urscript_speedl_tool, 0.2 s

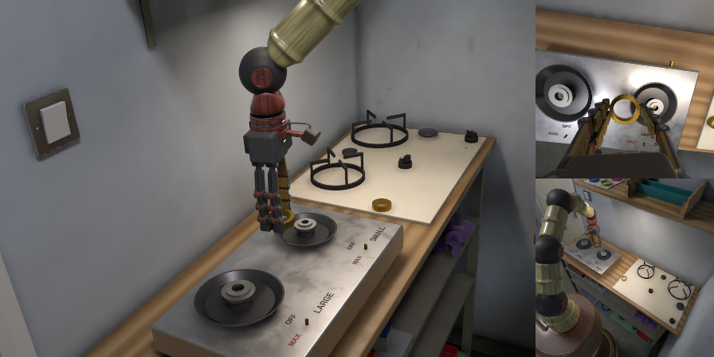R -31 534 957, 1 100 1, 38 -1 93, 59. Base. Camera 699, -4 43 90, 100 10 0

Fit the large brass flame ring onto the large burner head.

speedl(in_tool([0.026, -0.240, -0.011, 0.00, 0.00, 0.00]), a=5)
rq_move(156)
set_base([0.000, 0.000, 0.00])
